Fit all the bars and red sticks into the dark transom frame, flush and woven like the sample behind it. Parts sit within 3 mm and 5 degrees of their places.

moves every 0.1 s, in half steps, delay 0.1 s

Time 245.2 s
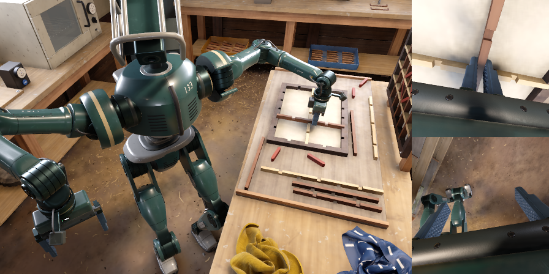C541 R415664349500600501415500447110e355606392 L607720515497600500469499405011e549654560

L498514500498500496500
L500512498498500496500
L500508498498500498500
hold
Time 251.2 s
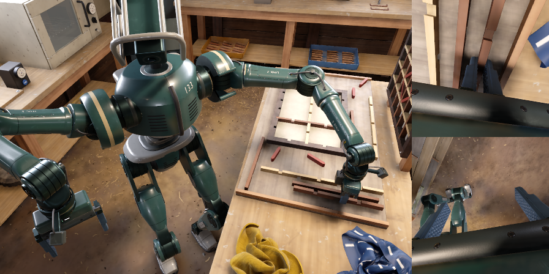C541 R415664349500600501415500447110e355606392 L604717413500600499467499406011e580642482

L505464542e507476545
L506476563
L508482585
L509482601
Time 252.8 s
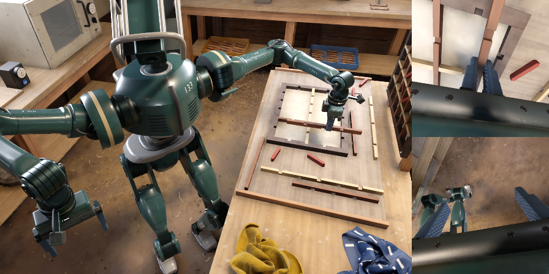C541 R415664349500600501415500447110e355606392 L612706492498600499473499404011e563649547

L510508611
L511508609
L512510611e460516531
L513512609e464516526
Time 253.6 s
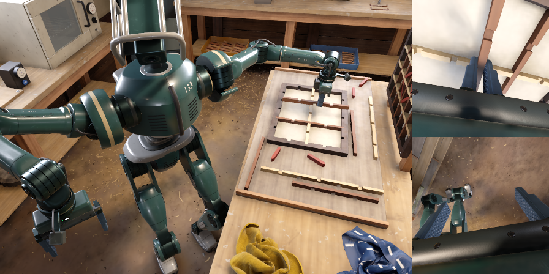C541 R415664349500600501415500447110e355606392 L616711539497600499474499403011e547655561

L507518551
L504518532
L501514514
L500512504
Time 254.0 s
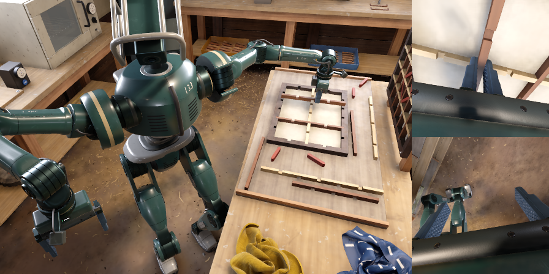C541 R415664349500600501415500447110e355606392 L617715549498600500474499403011e545656562

hold
L500502498
hold
hold
L500504500500506500500
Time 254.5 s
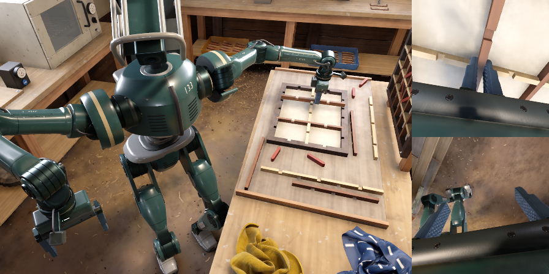C541 R415664349500600501415500447110e355606392 L617716549498600500474499403011e545656562

L500508498500510500500
L500508500500508502500
L500506500
L500508500
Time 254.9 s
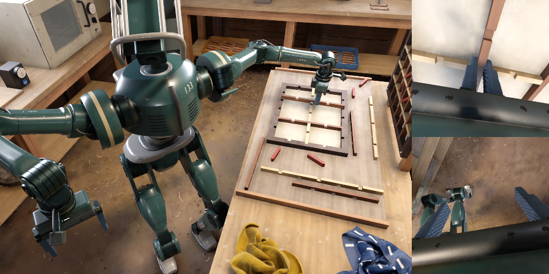C541 R415664349500600501415500447110e355606392 L617717549497600500469499405011e545656562

L500508500
L502508500
L502508498
L502510498
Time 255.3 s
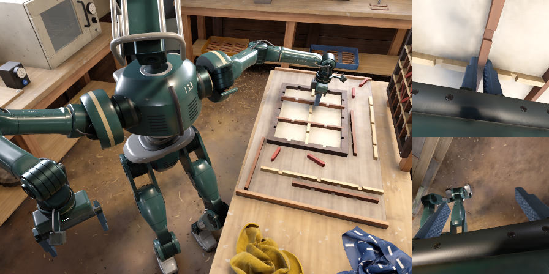C541 R415664349500600501415500447110e355606392 L618719549497600500469499405011e546656562

L500510500
L500514500498500498500
L500516500498500496500
L500514500498500496500
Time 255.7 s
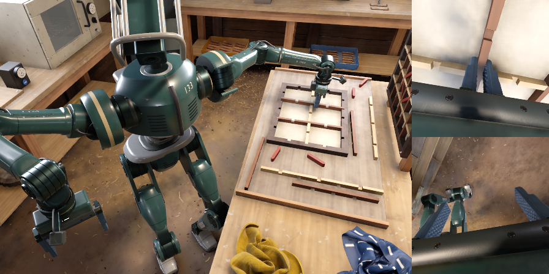C541 R415664349500600501415500447110e355606392 L618722549499600499469499405011e545656562

L498512500498500496500e490512503
hold
hold
hold
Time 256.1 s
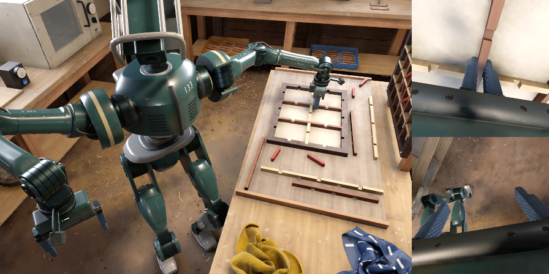C541 R415664349500600501415500447110e355606392 L618723549501600498469499405011e544658562

L500504500500500502511
hold
L500500498
hold
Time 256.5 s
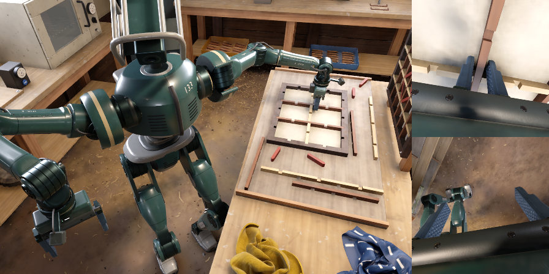C541 R415664349500600501415500447110e355606392 L618723548500600498469499405022e544658562

L500490500
L500472502
L498458496
L495452486
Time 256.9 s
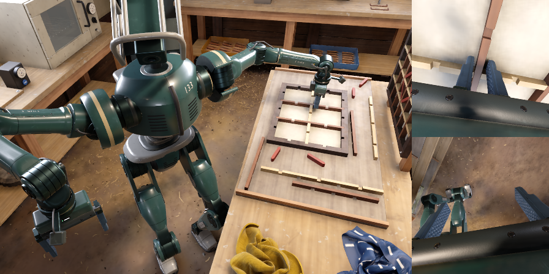C541 R415664349500600501415500447110e355606392 L617718548500600498469498405022e544656563

L492458467500500500506e498498502
L487470449
L485478427
L478482406
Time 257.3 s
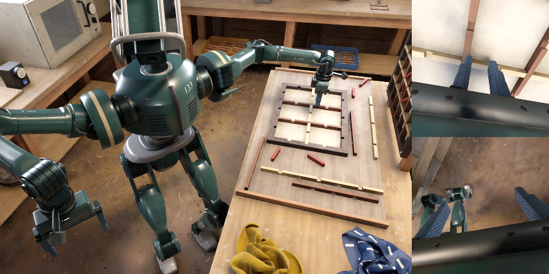C541 R415664349500600501415500447110e355606392 L615711538500600498469499405028e544655563

L475484394500500500500e515498491
L473484390e523498486
L475486390e529498480
L473488392
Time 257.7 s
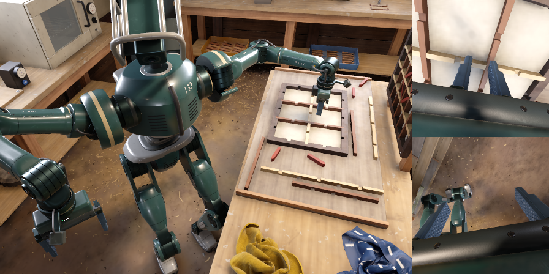C541 R415664349500600501415500447110e355606392 L610708515500600499469499405028e549655560

L473490394
L473494392
L475496392
L475498392
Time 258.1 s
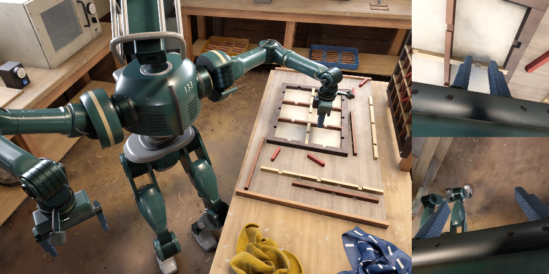C541 R415664349500600501415500447110e355606392 L604706492500600499469499405028e558651552

L473502394
L473504392
L475506392
L475510394
